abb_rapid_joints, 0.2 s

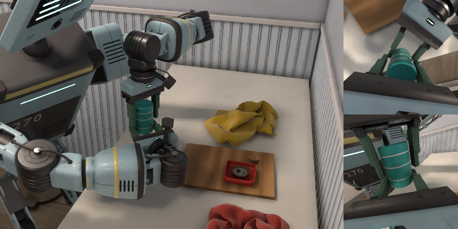R joints 111 -11 -84 43 -16 104 -94, 401 153 134, -93 37 -1, 37 93 0, 55. L joints -34 138 91 121 -67 95 -103, 405 154 165, -1 -1 -100, -5 -100 1, 68. Torso joints 298. Base. Camera 1110 -457 719, -60 62 -50, 71 70 1
T_ROB_R: MoveAbsJ [110.8,-11.5,-84.1,43.5,-16.3,103.7,-94.0], vmax, fine, tool0;
T_ROB_R: g_MoveTo 54.7;
T_ROB_L: MoveAbsJ [-33.7,138.0,91.2,121.2,-66.6,94.6,-102.6], vmax, fine, tool0;
T_ROB_L: g_MoveTo 68.5;
Set_torso [298.1];
Set_base [0.0,0.0,0.0];

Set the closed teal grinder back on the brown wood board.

T_ROB_R: g_MoveTo 44.3;
T_ROB_L: MoveAbsJ [-32.2,137.8,89.4,121.5,-66.3,93.2,-82.0], vmax, fine, tool0;
T_ROB_L: g_MoveTo 44.5;
Set_base [-0.1,0.0,0.0];
